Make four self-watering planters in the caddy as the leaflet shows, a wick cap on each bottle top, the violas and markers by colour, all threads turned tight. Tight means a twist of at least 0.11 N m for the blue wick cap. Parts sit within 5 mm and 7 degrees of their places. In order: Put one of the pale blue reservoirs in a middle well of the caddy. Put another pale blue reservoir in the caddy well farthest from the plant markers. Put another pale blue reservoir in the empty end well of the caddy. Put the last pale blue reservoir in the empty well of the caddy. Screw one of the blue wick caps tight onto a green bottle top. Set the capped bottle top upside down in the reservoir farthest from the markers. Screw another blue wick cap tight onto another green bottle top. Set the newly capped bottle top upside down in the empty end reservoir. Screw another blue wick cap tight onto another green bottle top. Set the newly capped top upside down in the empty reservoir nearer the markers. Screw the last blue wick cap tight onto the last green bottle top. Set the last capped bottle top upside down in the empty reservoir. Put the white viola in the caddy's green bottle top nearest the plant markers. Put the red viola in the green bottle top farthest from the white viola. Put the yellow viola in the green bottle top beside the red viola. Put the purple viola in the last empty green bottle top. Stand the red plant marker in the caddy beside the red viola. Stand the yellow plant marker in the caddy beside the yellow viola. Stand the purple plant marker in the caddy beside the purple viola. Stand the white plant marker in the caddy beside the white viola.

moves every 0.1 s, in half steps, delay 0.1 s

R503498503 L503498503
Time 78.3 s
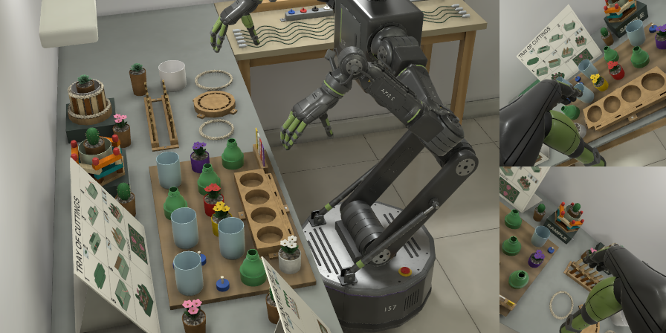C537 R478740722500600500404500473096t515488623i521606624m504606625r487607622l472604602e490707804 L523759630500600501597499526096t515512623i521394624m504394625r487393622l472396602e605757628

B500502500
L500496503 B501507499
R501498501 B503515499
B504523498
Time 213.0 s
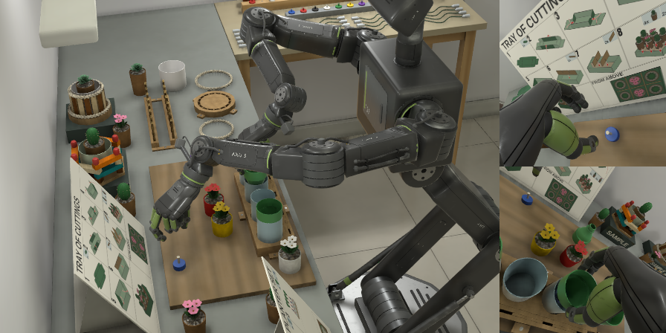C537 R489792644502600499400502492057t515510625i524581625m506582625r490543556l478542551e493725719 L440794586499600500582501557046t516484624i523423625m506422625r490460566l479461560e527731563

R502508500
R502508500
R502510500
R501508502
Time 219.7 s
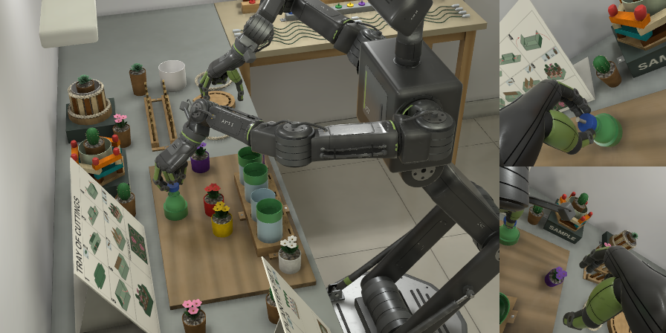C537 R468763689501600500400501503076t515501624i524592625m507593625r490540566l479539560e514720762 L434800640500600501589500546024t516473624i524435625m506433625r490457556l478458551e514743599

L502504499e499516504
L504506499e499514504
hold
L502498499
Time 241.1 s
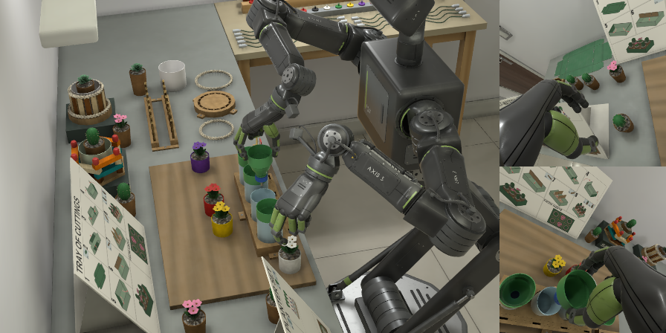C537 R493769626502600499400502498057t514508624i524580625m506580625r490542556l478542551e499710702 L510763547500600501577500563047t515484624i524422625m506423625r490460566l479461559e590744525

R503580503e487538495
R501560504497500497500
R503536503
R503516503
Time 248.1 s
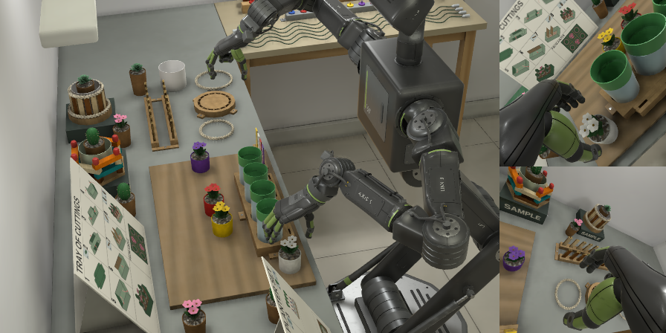C537 R470763721500600500402500521076t515501624i524592625m506592625r490540566l478539559e534729781 L511799586500600500600500495072t515497624i521410625m504409625r487409622l472408608e586754526

R502498499
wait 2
R503500497 L500500498
hold
R502498499
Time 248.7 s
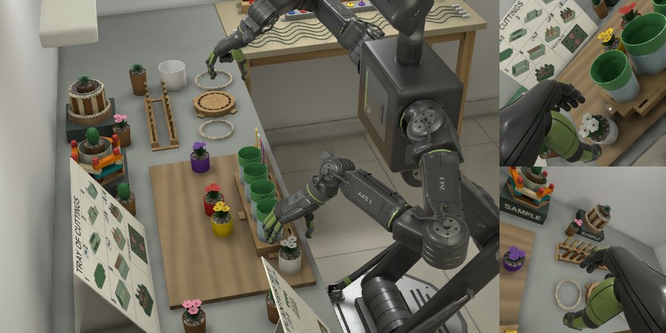C537 R470763721500600500402500521076t515501624i524592625m506592625r490540566l478539559e534729781 L511799586500600500600500495072t515497624i521410625m504409625r487409622l472408608e586754526

L502498499
hold
L502502500t500498500i500502500r500503500l500502501
L502520500t500493500i500504500m500502500
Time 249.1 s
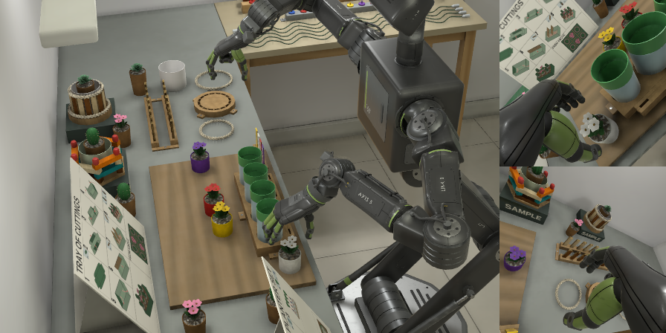C537 R470763720500600500402500521076t515501624i524592625m506592625r490540566l478539559e534729781 L511799585500600500600500495072t515497624i521410625m504409625r487409622l472408608e586754526

L502540499t500498500i500501500m500501500
L502554499t500494500i500503500m500502500
L502556499t500501500i500500501m500502500
L502542499
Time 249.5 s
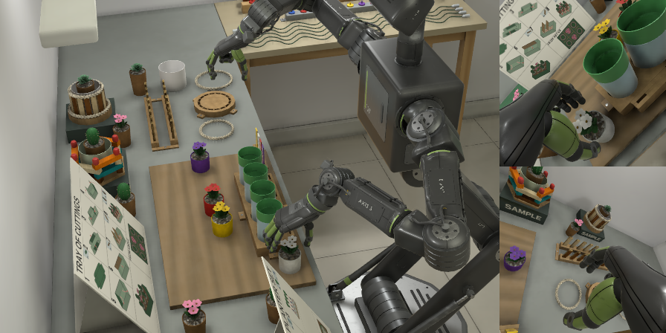C537 R470763720500600500402500521076t515501624i524592625m506592625r490540566l478539559e534729781 L511807585500600500600500495066t515492624i521412625m504411625r487412622l472410609e587757526

L502524500
L502510500i500500499
Li500500499
hold
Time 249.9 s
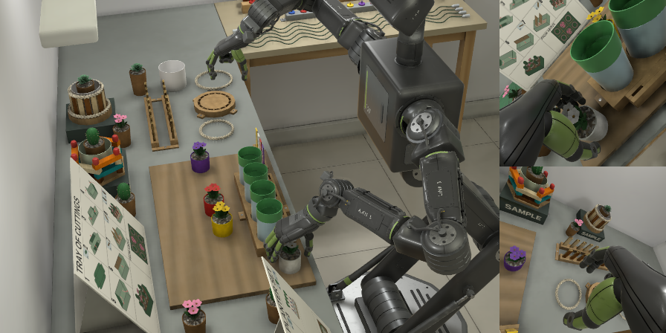C537 R470763720500600500402500521076t515501624i524592625m506592625r490540566l478539559e534729781 L511813585500600500600500495065t515493624i521413626m504412625r487412622l472410609e587759527

hold
Lt500494500i500506500m500505500r500505500l501505500
hold
Lt500494500i500506500m500505500r500505500l500504500
Lt500495500i500505500m500505500r500505500l500504500
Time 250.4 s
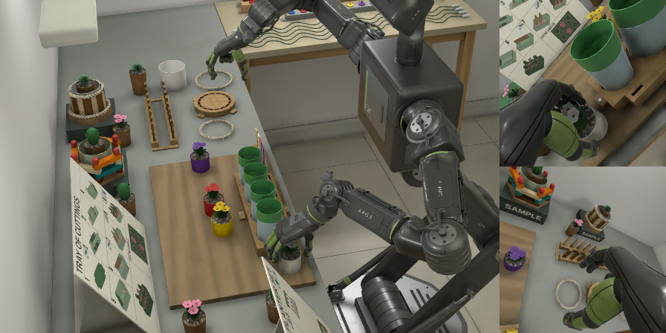C537 R470763720500600500402500521076t515501624i524592625m506592625r490540566l478539559e534729781 L511814585500600500600500495058t515489624i521417625m504416625r487415622l473414609e587759527

Lt500496500i500505500m500505500r500505500l500505500
Lt500496500i500505500m500505500r500505500l500505500
Lt500499500i500501500m500499500r500505500l500505500
Lt500493500i500502500m500499500
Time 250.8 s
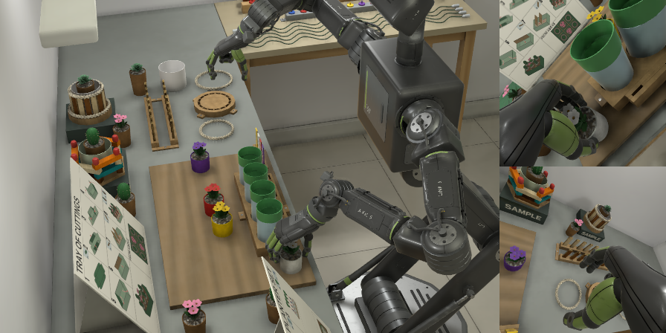C537 R470763720500600500402500521076t515501624i524592625m506592625r490540566l478539559e534729781 L511814585500600500600500495051t515487624i521421625m504420625r487421622l473420609e587759527

L500494500t500490499i500503500m500501500
L500480500t500491499
L502462500t501492499i500506499m500504499r500502500l500501500
L502436500m500505499l500502500e497474495
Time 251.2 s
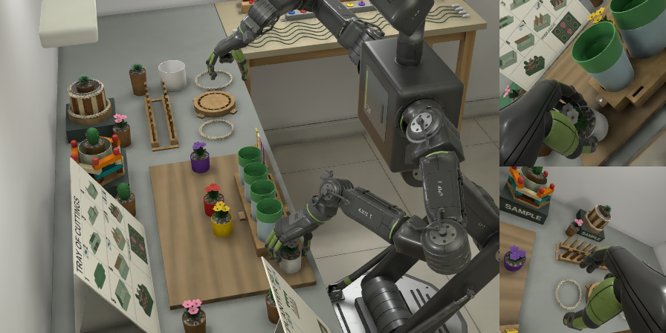C537 R470763720500600500402500521076t515501624i524592625m506592625r490540566l478539559e534729781 L511812585500600500600500495050t515484624i521420626m504419625r487424622l473423609e587758527

L500414500e490468498
L500400500t500492499m500503500
L500394506
L497406520
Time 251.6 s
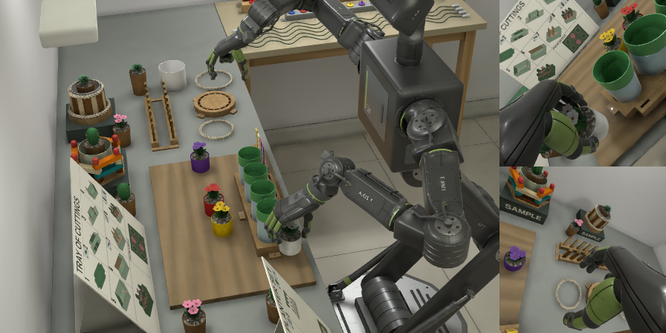C537 R470763720500600500402500521076t515501624i524592625m506592625r490540566l478539559e534729781 L511795585500600500600500495050t515485624i521421625m504420625r487426622l473424609e586752526

L489426536
L481452559
L473474582e382506534
L470490596500500498500e371502552
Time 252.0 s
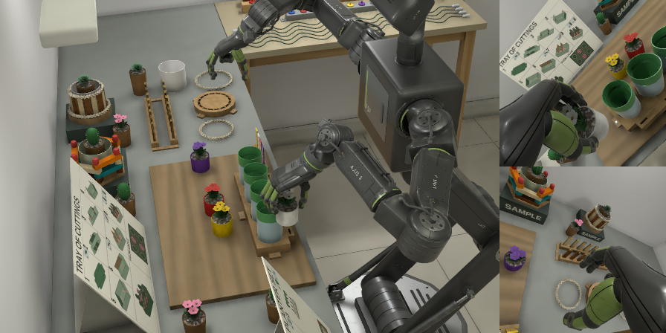C537 R471763720500600500402500521076t515501624i524592625m506592625r490540566l478539559e534729781 L509779593500600499600500495050t515485624i521421625m504420625r487426622l473425609e572751528

L468496603
L469498606
L469500606
L470498604
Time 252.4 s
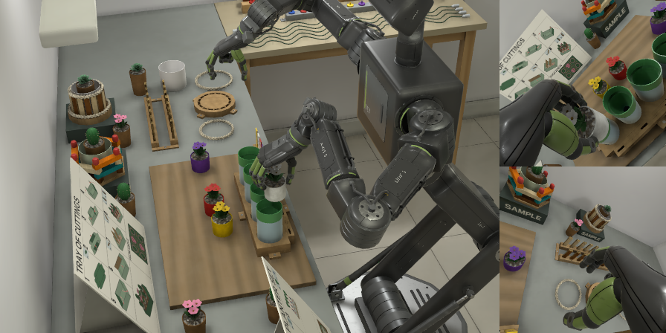C537 R470763721500600500402500521076t515501624i524592625m506592625r490540566l478539559e534729781 L502778615501600499600499495050t515485624i521421625m504420625r487426622l473425609e545752542

L470498604
L470498604e430472592
L470498604e440458590
L470496602501500502500e450466593
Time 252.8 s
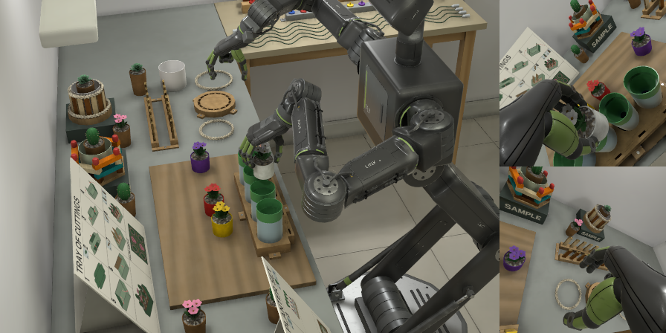C537 R470763721500600500402500521076t515501624i524592625m506592625r490540566l478539559e534729781 L495778638501600499600499495050t515485624i521421625m504420625r487426622l473425609e526750563

Re500496498 L471500600e459464589
L474504586e468472579
L481508569e479494567
L486508546e489502545
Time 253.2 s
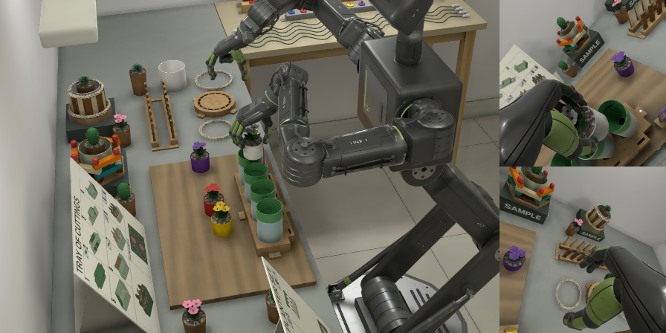C537 R470764721500600500402500521076t515501624i524592625m506592625r490540566l478539559e534728781 L488779660501600499600499495050t515485624i521421625m504420625r487426622l473425609e517742582

L494510525e494504525
L500506508
hold
hold
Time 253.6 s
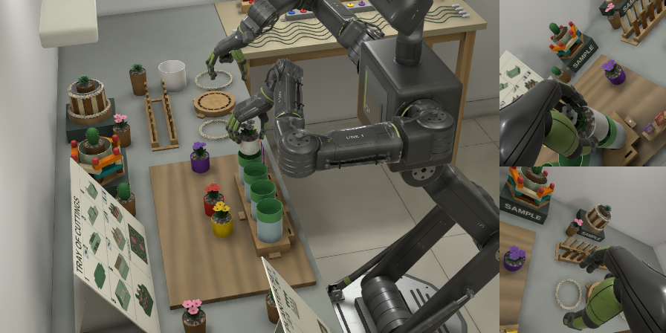C537 R470764721500600500402500521076t515501624i524592625m506592625r490540566l478539559e534728780 L486781667500600499600500495050t515485624i521421625m504420625r487426622l473425609e516743589

Lt501491499i499505500
hold
hold
hold
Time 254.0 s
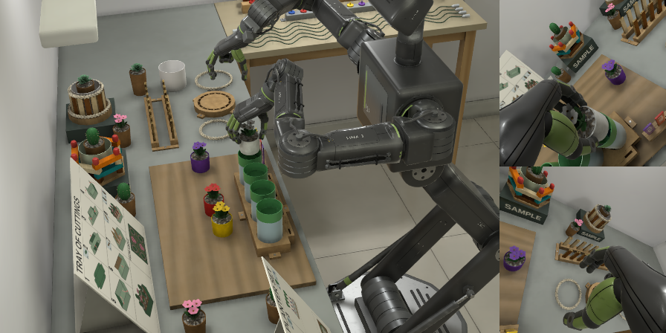C537 R470763721500600500402500521076t515501624i524592625m506592625r490540566l478539559e534728781 L486781667500600499600500495050t515485624i521421625m504420625r487426622l473425609e516743589

hold
L503498497
L503500495496500501500
L504504493491500502500
L503506495493500502500
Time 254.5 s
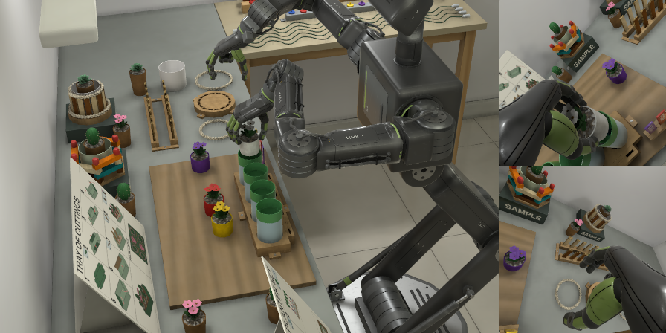C537 R470763721500600500402500521076t515501624i524592625m506592625r490540566l478539559e534728781 L486782666500600497600500495050t515485624i521420625m504420625r487426622l473425609e516743589

L502508499
L502510499
L502510499
L502508499
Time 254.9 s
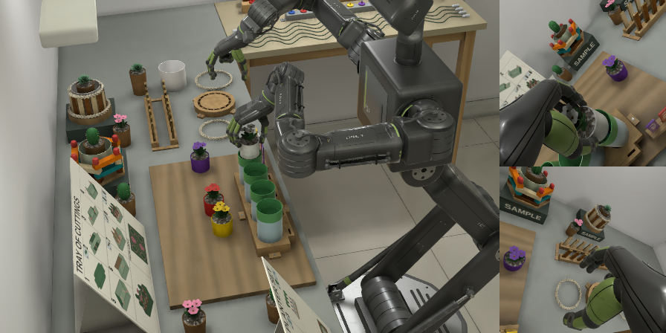C537 R470764721500600500402500521076t515501624i524592625m506592625r490540566l478539559e534728781 L486784666499600495600501495050t515485624i521420625m504420625r487426622l473425609e516743590

L502508499
L502510499
L502510499
L502508499
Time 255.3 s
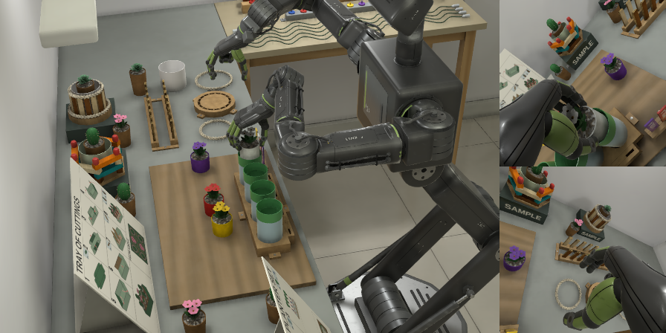C537 R470763721500600500402500521076t515501624i524592625m506592625r490540566l478539559e534728781 L486787666499600495600501495050t515485624i521420625m504420625r487426622l473425609e516745590

L502508499
L502508499
L502508499
hold
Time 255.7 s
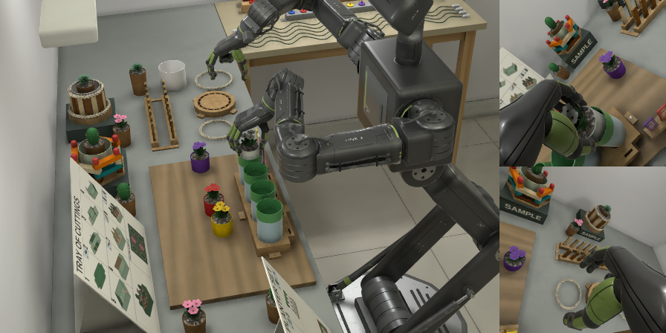C537 R470763721500600500402500521076t515501624i524592625m506592625r490540566l478539559e534728781 L486789666499600495600501495050t515485624i521420625m504420625r487426622l473425609e516746590

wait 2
L502498499t500492499m501504499
Lt500496500i500503500m500502500
Lt500501500i500499500m500499500
Lt500502500i500497500m500497500r500497500l500497500
Lt500504500i500495500m500495500r500495500l500495500
Lt500512500i500489500m500490500r500485500l500486500
Lt500510500i500492500m500492500r500485500
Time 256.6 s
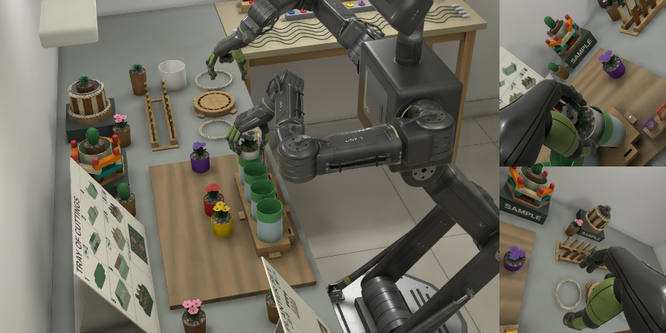C537 R470763721500600500402500521076t515501624i524592625m506592625r490540566l478539559e534728781 L486789666499600495600501495055t515487624i521418625m504417625r487424622l473422609e516747589

Lm500495500l501493499
Ll500496499
L502488499
L502472499
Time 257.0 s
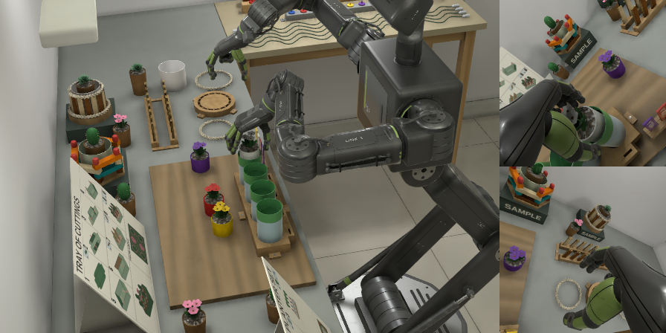C537 R470763721500600500402500521076t515501624i524592625m506592625r490540566l478539559e534728781 L486789666499600495600501495072t515497624i521410625m504409626r487409622l473412610e516747589

L500452494500498500500
L495436488500494500500e500462498
L480438474502486500500e502460490
L460454453502474500500e506452483
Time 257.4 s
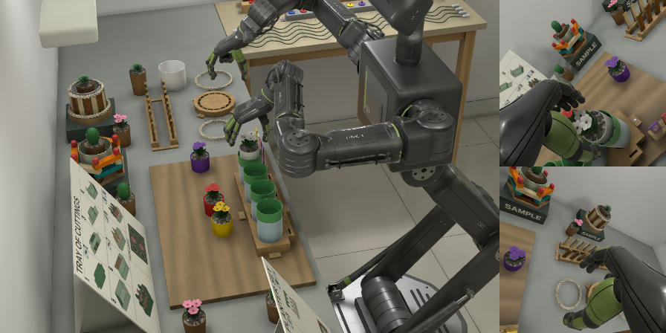C537 R470764721500600500402500521076t515501624i524592625m506592625r490540566l478539559e534729781 L486780665499600495600501497073t515497624i521410625m504409626r487409622l473409608e516742589

L447482439504466501500e508466477
L441510432504462501500e505498479
L442540434504464501500e502524484
Re498506500 L449562442504468501500e503534486
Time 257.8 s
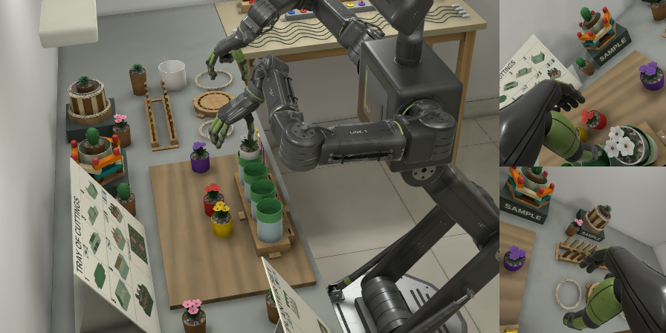C537 R470763721500600500402500521076t515501624i524592625m506592625r490540566l478539559e534728781 L474776654500600498598501521073t515497624i521410625m504409626r487409622l472409608e517736585

L457574450502472500500
L465576458502476500500
L477562469501484502500
L488546481500490502500
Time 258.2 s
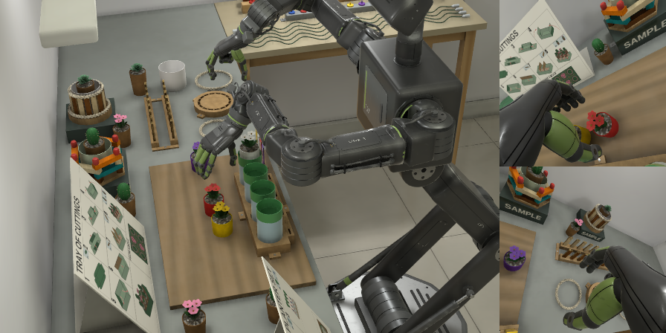C537 R470764721500600500402500521076t515501624i524592625m506592625r490540566l478539559e534729781 L464792643501600500591500542073t515497624i521410625m504409626r487409622l472409608e517744582

L496524491
L500508498
hold
hold
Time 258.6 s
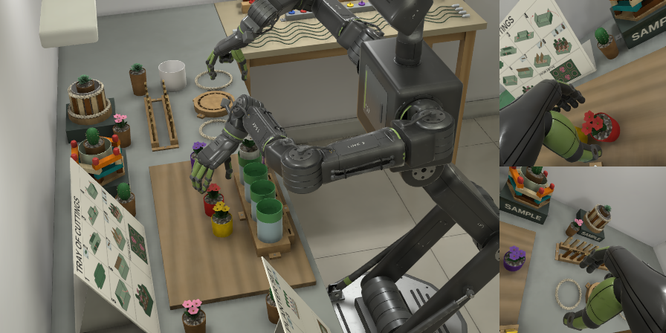C537 R470763721500600500402500521076t515501624i524592625m506592625r490540566l478539559e534729781 L462798641500600500589500546073t515497624i521410625m504409626r487409622l472409608e518748582

L500510500502500500500t500498500r500503500l500501500
L498524501t500493500i500502500m500501499
L498540501t500497500i500503500m500503500l500501500
L500548500t500495500m500502500e500522508
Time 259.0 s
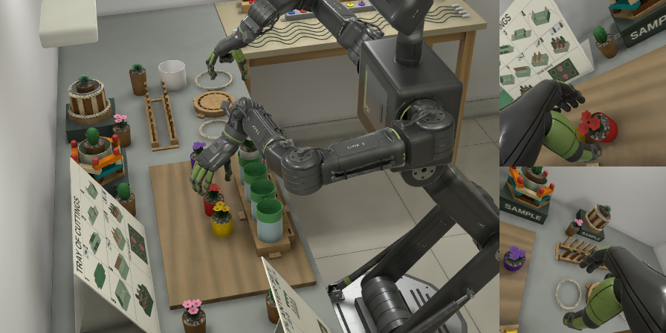C537 R470763721500600500402500521076t515501624i524592625m506592625r490540566l478539559e534729781 L461801641500600500589500546070t515495624i521410625m504409625r487411622l473412609e518750582

L502546500t500501500m500502500l499497499e500518506
L502538499
L502526499
L502514499
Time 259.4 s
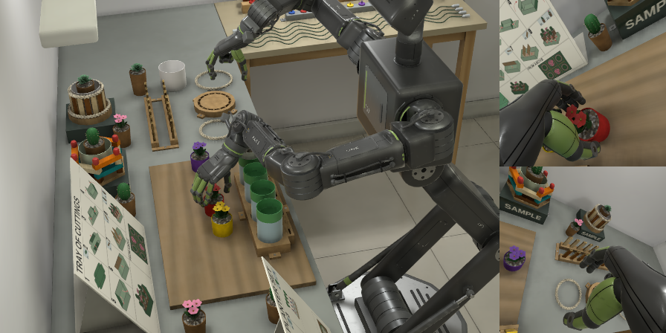C537 R470764721500600500402500521076t515501624i524592625m506592625r490540566l478539559e534729781 L461811641500600500589500546065t515493624i521413625m504412625r487412622l473413610e518755583

L502504499
hold
hold
Lt500494500i500505500m500505500r500505500l499501499
Ll499501499
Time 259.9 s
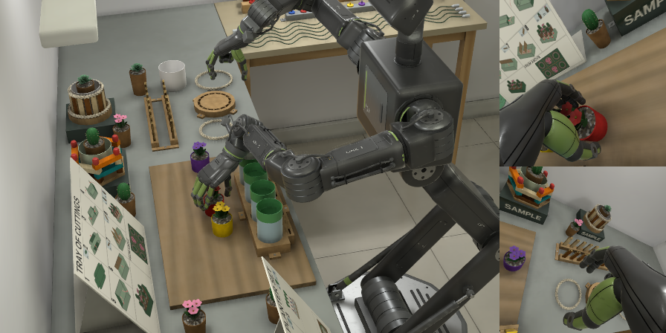C537 R470763721500600500402500521076t515501624i524592625m506592625r490540566l478539559e534729781 L461814641500600500589500546066t515493624i521413625m504412625r487412622l473413610e518756583

Lm500505500r500505500l500500499
Lt500496500i500505500m500505500r500505500
Lt500496500i500505500m500505500r500505500l499497498
Lt500496500i500505500m500505500r500505500l499494498
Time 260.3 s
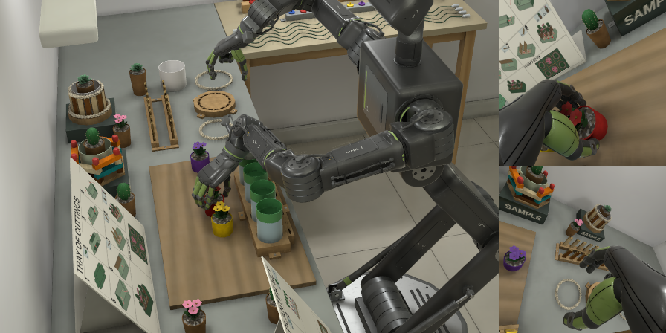C537 R470763721500600500402500521076t515501624i524592625m506592625r490540566l478539559e534729781 L461813641500600500589500546055t515488624i521418625m504418625r487418622l474417611e518756583

Lt500501500i500505500m501500500r500505500l499492498
Lt500498500i500501500m501500500r500505500
Lt500493500i500502500m500501500
Lt500489499i500503499m500502499
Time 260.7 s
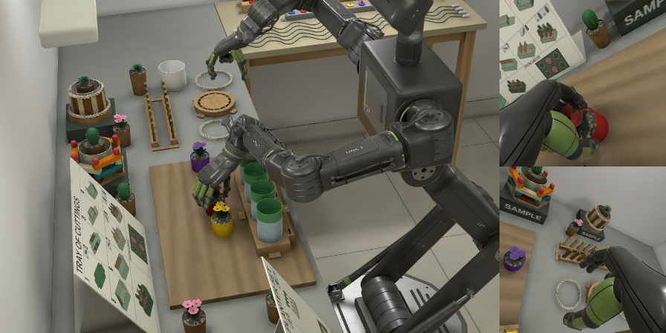C537 R470763721500600500402500521076t515501624i524592625m506592625r490540566l478539559e534729781 L461813641500600500589500546052t515488624i521422626m504420625r488424622l473411609e518756583

L502490499t500491499
L502474499t500491499i500505499m500504499r500501500
L502450499t500492499i500506500
L502424499
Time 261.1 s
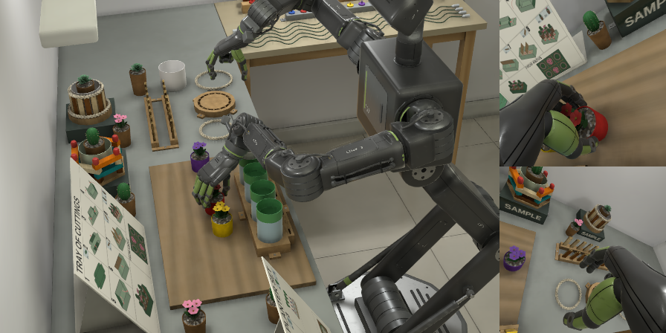C537 R470764721500600500402500521076t515501624i524592625m506592625r490540566l478539559e534729781 L461811641500600500589500546049t515485624i521421625m504420625r488426622l473409609e518755583

L502402500m500504500e497448497
L502392499e496438499
L510400492
L523416483
